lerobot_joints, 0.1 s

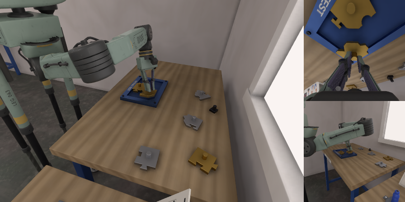R joints 15 108 -81 120 -84 102 136, 569 257 69, 28 -17 -94, 52 86 0, 15. Torso joints 618. Base. Camera 892 -337 461, -38 73 -57, 87 49 5
{"j1.pos": 15.5, "j2.pos": 107.5, "j3.pos": -81.3, "j4.pos": 120.2, "j5.pos": -84.0, "j6.pos": 102.4, "j7.pos": 135.6, "grip.pos": 13, "t1.pos": 617.8, "forward.pos": 0.0, "left.pos": 0.0, "turn_left.pos": 0.0}

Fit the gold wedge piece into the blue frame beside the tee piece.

{"j1.pos": 15.4, "j2.pos": 107.3, "j3.pos": -81.7, "j4.pos": 120.4, "j5.pos": -84.5, "j6.pos": 102.3, "j7.pos": 135.9, "grip.pos": 0, "t1.pos": 617.4, "forward.pos": -0.2, "left.pos": 0.1, "turn_left.pos": 0.0}
